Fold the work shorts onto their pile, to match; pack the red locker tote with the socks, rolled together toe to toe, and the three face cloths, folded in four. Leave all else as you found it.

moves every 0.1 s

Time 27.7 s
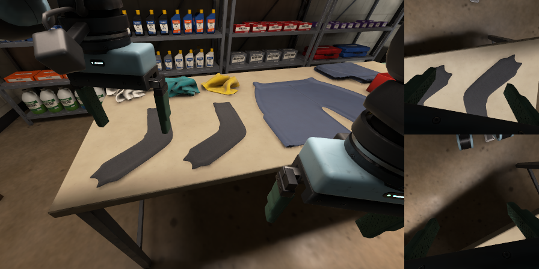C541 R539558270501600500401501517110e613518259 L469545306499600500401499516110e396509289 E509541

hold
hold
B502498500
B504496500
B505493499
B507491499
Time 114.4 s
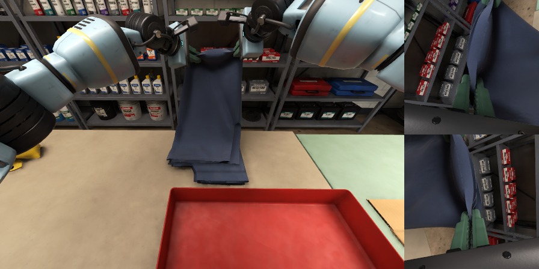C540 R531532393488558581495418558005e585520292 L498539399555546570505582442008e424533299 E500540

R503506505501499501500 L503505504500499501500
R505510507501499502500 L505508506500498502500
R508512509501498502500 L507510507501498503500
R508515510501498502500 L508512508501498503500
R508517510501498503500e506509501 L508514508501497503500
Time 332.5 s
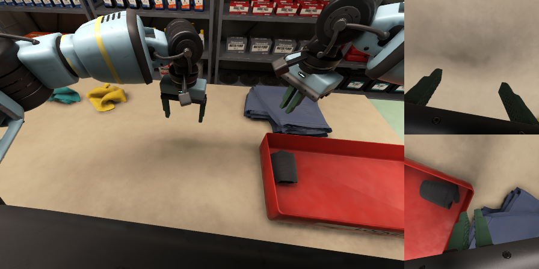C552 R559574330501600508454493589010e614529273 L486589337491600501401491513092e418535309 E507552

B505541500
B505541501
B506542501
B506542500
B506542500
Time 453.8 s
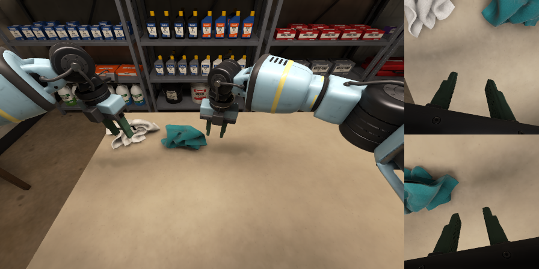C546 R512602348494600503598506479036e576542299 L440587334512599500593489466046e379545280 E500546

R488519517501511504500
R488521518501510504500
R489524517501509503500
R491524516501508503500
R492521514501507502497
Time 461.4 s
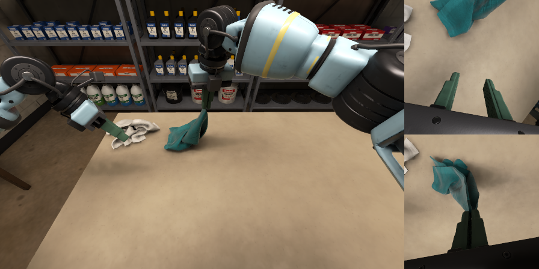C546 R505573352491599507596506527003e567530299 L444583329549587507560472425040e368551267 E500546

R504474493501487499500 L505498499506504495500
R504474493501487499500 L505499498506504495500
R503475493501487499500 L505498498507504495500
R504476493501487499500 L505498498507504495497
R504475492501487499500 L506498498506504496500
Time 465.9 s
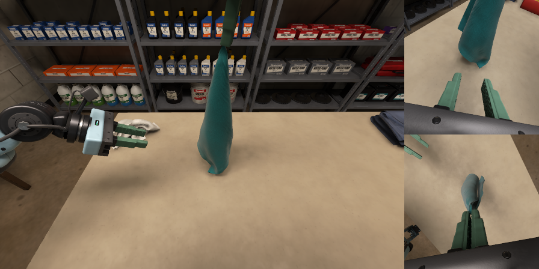C546 R513525337491599507535497594003e571502289 L461581324578556528534500406034e362558255 E500546

hold
hold
hold
hold
R500500500500498500500 L501500501
R500500500500496500500 L502500501500500499500
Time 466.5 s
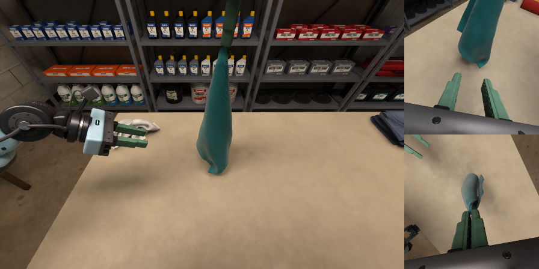C546 R514525337491599507533497594003e572502289 L461581324578556528534500406034e362558256 E500546

R500500500501494499500 L504501501
R500500500501492499500 L505501502501499498500
R500500500501491499500 L505502502501499498500
R500500500501490499500 L505502502501499498500
R500500500501489498500 L506502503501499498500
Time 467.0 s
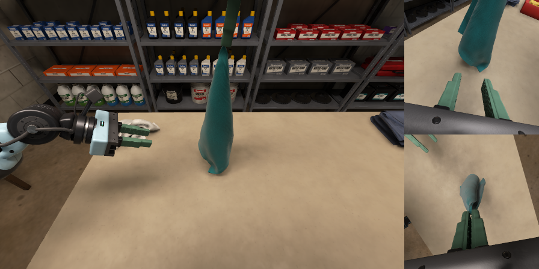C546 R514525337492599507520495598003e571503289 L463582325579553530535500406034e363560256 E500546

R500500500500489498500 L506502503501500498500
R499500500501490499500 L505502503501500498500
R499500500501490499500 L505502502501499497500
R500499500501489498500e499495497 L506502502e501500502
R500499500501489498500e499492495 L506502502501499498500e502500503
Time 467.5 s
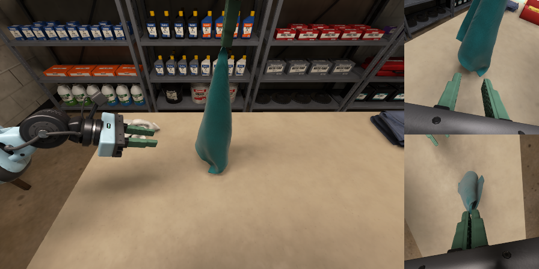C546 R513525337494600507497493600003e570503289 L467583326581549531536500407034e364561258 E500546

R500499500501490499500 L506501503501499498500e502502503
R500501500500490499500 L506503502500499497500e503505503
R501500500501489499500 L506502503e502503503
R500500500501489498500 L506502503501500498500
R500500500501490498500 L506502503502500498500
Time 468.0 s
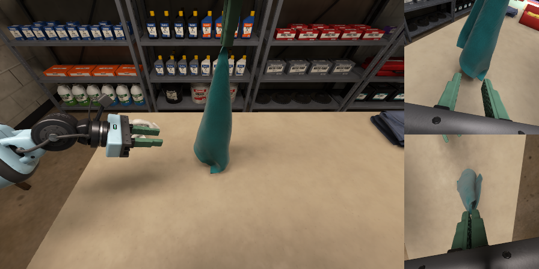C546 R513525337495600507478492597003e570501288 L470584328583545533537500407034e365563260 E500546

R499500500500490498500 L505503502501499498500
R500500500500489499500 L505503502
R500500500500489499500 L506503502500499499500
R501500500500490498500 L506503503501499498500
R500500500501490498500 L506503503
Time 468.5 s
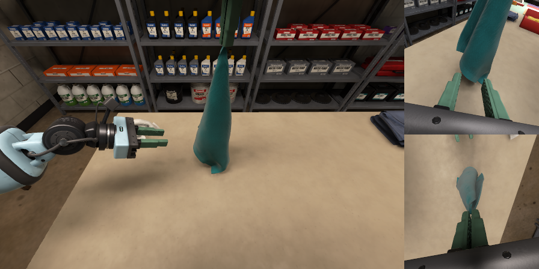C546 R513525337496600506461493592003e568502289 L473586329584543535538500408034e367565261 E500546

R500500500501489498500e499495497 L506503502501500499500
R500500500500489498500e498492495 L506502502501499499500
R500499500500490498500 L506502502500499498500
R500499500501490499500 L506502502500499498500
R500500500500489499500 L506504503
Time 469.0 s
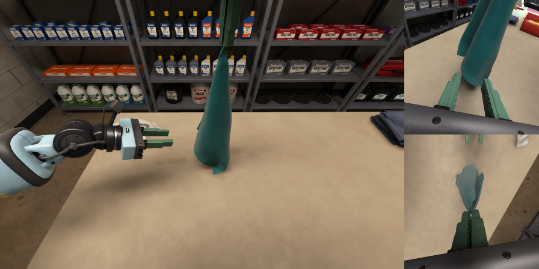C546 R514525337498600507442493581003e568500288 L477587330584540536540500408034e369567263 E500546

R500500500500490498500 L506503503501500499500
R500501500500491498500 L506503502501500498500
R500500500501492499500 L504503501
R500500500500494499500 L503502501
R500500500500496499500 L502501501501499500500
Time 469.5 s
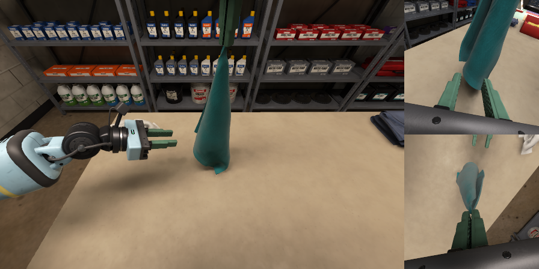C546 R513525337500600507430495572003e567500288 L479588331585538537540500408034e370569264 E500546

hold
L500500500
hold
hold
hold
hold
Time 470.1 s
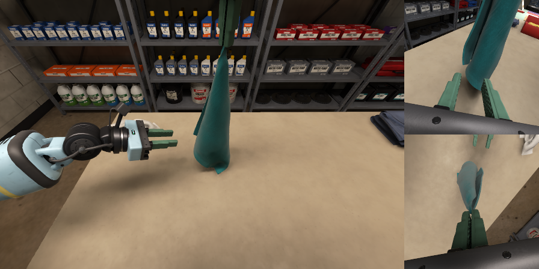C546 R513525337500600507430495571003e567500288 L479589331585538537540500408034e370569264 E500546

L501500503500502499500
L503500506500504499500
L505501509500506499500
L506500511500507499500
L506501513500509499500
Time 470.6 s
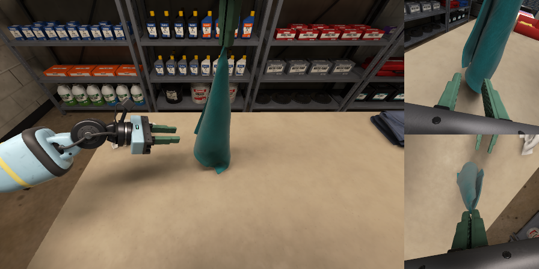C546 R513525337500600507430495571003e567500288 L481589335588537530533500406034e374571268 E500546

L506501513500510499497
L506502512500510498500
L505502512501510498500
L505502511501510499500
L505502509500510499497
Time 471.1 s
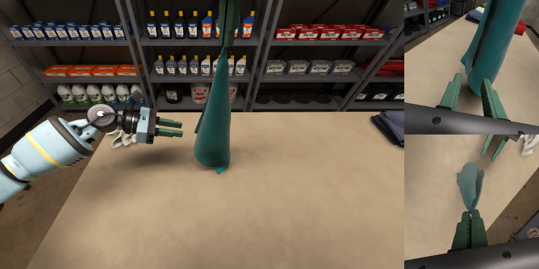C546 R513525337500600507430495571003e567500288 L484590341593534513514500401031e383577275 E500546

L505503508500510498500
L504503508501510498500
L504503507501510499500
L504503506500510499500
L506504504500507499500
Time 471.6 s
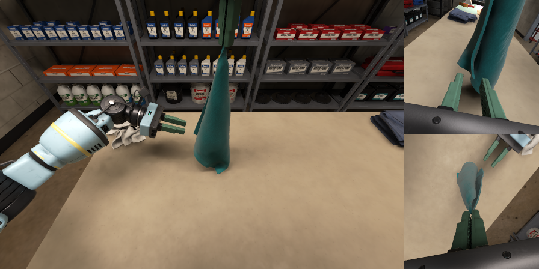C546 R513525337500600507430495571003e567500288 L487591345595531495495500400028e394580282 E500546

L510506503500503500497
L513507501
L515506499
L516506499
L515505500
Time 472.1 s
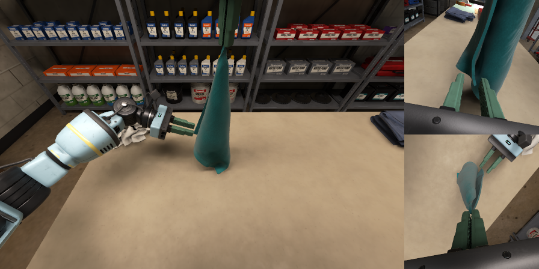C546 R513525337500600507430495571003e567500288 L494595345595531493492500400025e399581284 E500546

L513505499
L511504499
L508502499
L506501500
L503501500
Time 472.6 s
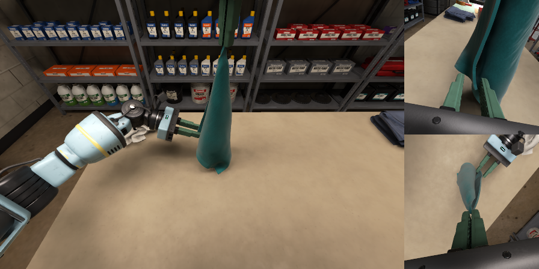C546 R513525337500600507430495571003e567500288 L499596345595531493492500400025e403582285 E500546

hold
hold
hold
hold
hold
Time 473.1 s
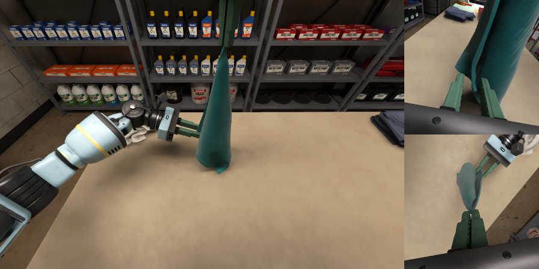C546 R513525337500600507430495571003e567500288 L499596345595531493492500400025e403582285 E500546

hold
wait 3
L500500499500500500492
L501500499500500500484
hold
L501500499500500500495
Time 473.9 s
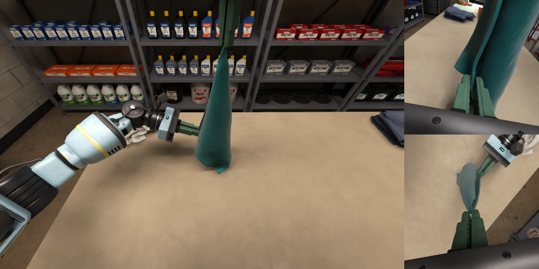C546 R513525337500600507430495571003e567500288 L499596344595531493492500400008e403582285 E500546

L501500499
L501501499
hold
hold
hold
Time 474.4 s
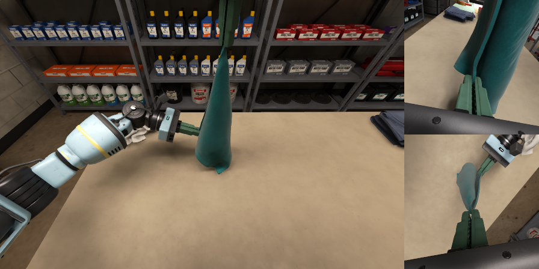C546 R513525337500600507430495571003e567500288 L500596344595531493492500400003e403582285 E500546

hold
R500500500500498501500 L497498500500500501500
R501500500499496501500 L494497500500499502500
R502500500499493501500 L491495499500499504500
R502501500499491502500 L488493499500499506500
R504502500499490502500 L485491499500499508500e486481502
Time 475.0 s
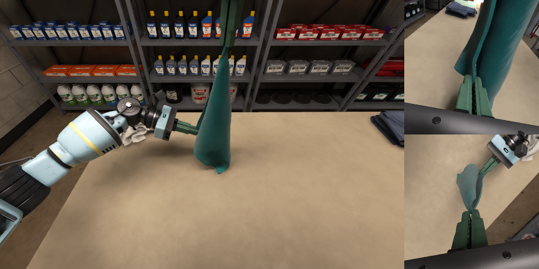C546 R514525338497600506424494564003e569501289 L496594344593537494494500400003e399579285 E500546

R505503499498489502500 L486491498500500508500
R506503499498489502500 L487490498501499508500
R507503499498488503500e510500499 L489489497501499508500
R508503499498488503500e511496496 L491488496500499509500
R509503499499489503500 L493488496500499509500
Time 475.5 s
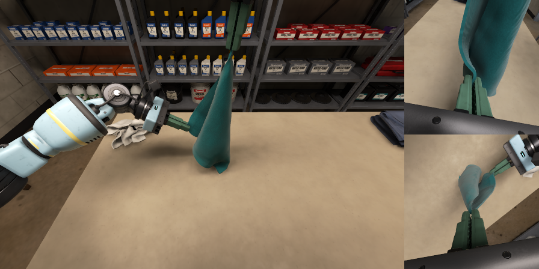C546 R517527337492600501412492547003e573502288 L489589343586550496496500400003e393570285 E500546

R510505499500489503500 L495488495500499510500
R512506499501489503500 L496488494500499511500
R513507499502490504500 L497487494500499512500
R515507498502490504500 L497486494500500512500
R517508497502489504500 L497485494500500512500
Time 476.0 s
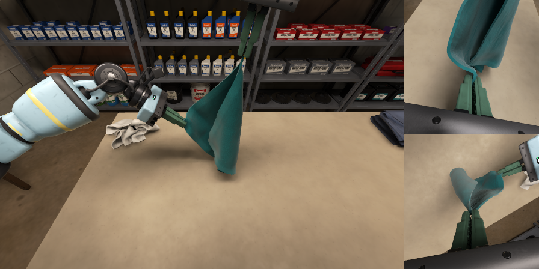C546 R524530336485599501405486529003e584506288 L487582340574567498497500400003e391559288 E500546

R518509497501489504500 L497485494500499512500
R519509497501490504500 L497484494500499512500
R520509497502490503500 L497484494500499513500
R520510497502489503500 L497484495500499512500
R520510496502489504500 L498484495500499512500
